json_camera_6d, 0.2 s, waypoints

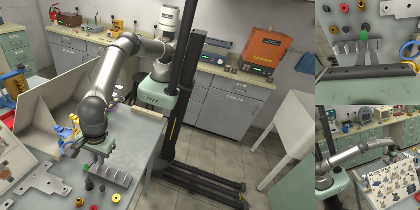R -207 195 574, -14 80 58, -94 -30 18, 14. Base. Camera 591, 14 -80 -58
{"arm": {"position": [-0.207, 0.195, 0.574], "rotation": [-0.320, 0.519, -0.793, -0.937, -0.299, 0.182], "gripper": 0.014}, "base": [0.000, 0.000, 0.000]}

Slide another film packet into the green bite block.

{"arm": {"position": [-0.207, 0.198, 0.576], "rotation": [-0.320, 0.519, -0.793, -0.937, -0.299, 0.182], "gripper": 0.014}, "base": [0.000, 0.000, 0.000]}
